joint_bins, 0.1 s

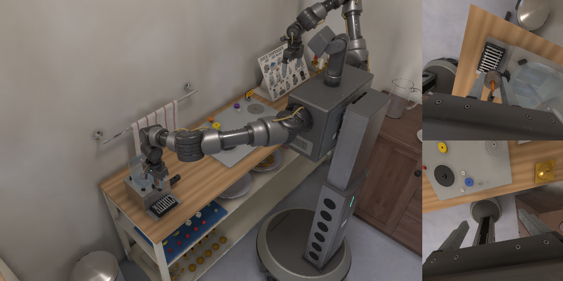R joints 150 29 -121 132 -56 38 -169, 372 -201 1177, 0 0 -100, 0 -100 0, 110. L joints 105 67 -126 76 -69 11 17, 463 628 908, 0 0 -100, 99 14 0, 33. Torso joints 754. Base. Camera -489 1159 2094, 55 -50 -66, -70 -72 -4

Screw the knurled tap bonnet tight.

128 128 128 128 128 128 128 255 130 128 125 128 130 129 89 1 128 128 128 128
